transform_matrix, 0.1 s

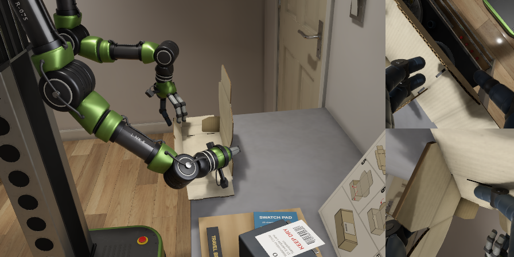R 517 -103 818, 27 83 -48, -91 7 -40, 65, tips 0 -21 147, 12 37 146, -12 84 143. L 359 115 844, 21 -41 -89, -61 65 -45, 59, tips 0 39 146, 12 -38 146, -12 -38 146. Base. Camera 454 -1041 1423, -3 88 -47, 100 -2 -9
right matrix: 0.304 -0.912 0.273 0.517 -0.547 0.068 0.835 -0.103 -0.780 -0.403 -0.478 0.818; gripper: 0.065; thumb: 0.000 -0.021 0.147; index: 0.012 0.037 0.146; middle: -0.012 0.084 0.143
left matrix: -0.761 -0.615 0.206 0.359 -0.637 0.650 -0.415 0.115 0.121 -0.447 -0.886 0.844; gripper: 0.059; thumb: 0.000 0.039 0.146; index: 0.012 -0.038 0.146; middle: -0.012 -0.038 0.146
base: 0.000 0.000 0.000

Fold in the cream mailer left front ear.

right matrix: 0.323 -0.902 0.288 0.516 -0.553 0.067 0.831 -0.102 -0.768 -0.427 -0.477 0.815; thumb: 0.000 -0.020 0.146; index: 0.012 0.047 0.147; middle: -0.012 0.078 0.146
left matrix: -0.821 -0.533 0.205 0.375 -0.566 0.711 -0.417 0.117 0.076 -0.458 -0.886 0.831; gripper: 0.060; thumb: 0.000 0.038 0.146
